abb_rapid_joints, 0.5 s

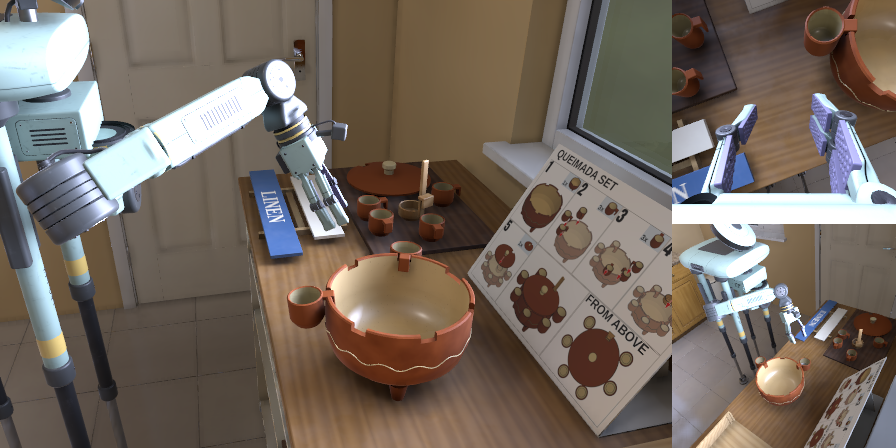R joints 93 108 -62 126 -83 87 60, 631 -174 169, 44 -17 -88, -35 -94 0, 62. Torso joints 608. Base. Camera 420 -1077 629, 20 86 -47, 97 -22 1
MoveAbsJ [93.2,108.1,-61.7,126.4,-82.7,86.6,59.8], vmax, fine, tool0;
g_MoveTo 61.8;
Set_torso [607.8];
Set_base [0.0,0.0,0.0];

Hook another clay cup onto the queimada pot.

MoveAbsJ [76.4,108.6,-64.8,129.1,-92.1,84.6,70.0], vmax, fine, tool0;
Set_base [-0.1,-0.1,0.0];
